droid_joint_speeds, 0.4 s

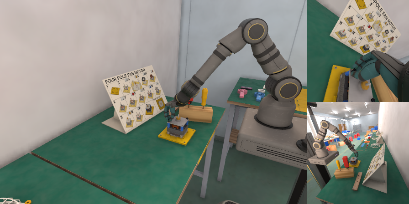R joints -22 30 3 115 -75 31 121, 498 119 101, 4 3 -100, 87 -49 2, 7, tips 12 30 104, 20 50 105, 5 49 104. Torso joints 590. Base. Camera 139 938 577, 44 -80 -40, -87 -49 1

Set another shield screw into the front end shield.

[0.02, -0.03, 0.01, 0.00, 0.04, 0.01, -0.05, 0.94, 0.001, 0.005, -0.001, 0.000, -0.006, 0.000, 0.000, 0.000, 0.003, 0.000, 0.000, 0.000, 0.000]
